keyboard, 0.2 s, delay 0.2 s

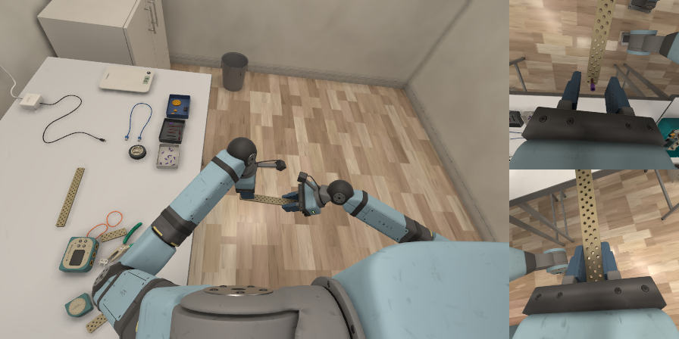R 216 746 390, -78 63 5, 7 0 100, 24. L 78 684 400, 22 98 -3, -6 -2 -100, 41. Camera 871, 12 82 56, 99 -14 0

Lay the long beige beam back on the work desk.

R> x24 L> f13
